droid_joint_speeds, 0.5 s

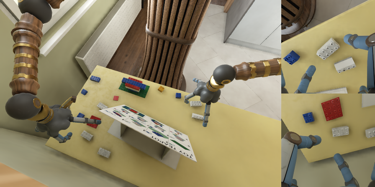R joints 44 69 -91 79 71 -85 9, 763 -289 834, -2 1 -100, 89 45 -1, 52, tips 0 -36 179, 146 0 157, 0 35 179, -146 0 157. L joints 74 79 -137 135 46 -67 5, 360 304 750, 0 0 -100, -35 94 0, 106, tips 0 62 179, 146 0 158, 0 -63 179, -146 0 157. Torso joints 353. Base. Camera 785 94 1493, -43 -16 -89, -35 94 0

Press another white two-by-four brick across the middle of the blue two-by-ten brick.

[-0.49, -0.12, 0.09, -0.43, -0.09, 0.12, 0.66, 0.73, 0.000, 0.000, 0.000, 0.000, 0.000, 0.000, 0.000, 0.000, 0.000, 0.000, 0.000, 0.000, 0.00, 0.00, 0.00, 0.00, 0.00, 0.00, 0.00, 0.46, 0.000, 0.000, 0.000, 0.000, 0.000, 0.000, 0.000, 0.000, 0.000, 0.000, 0.000, 0.000, -0.001, 0.000, 0.000, 0.000]
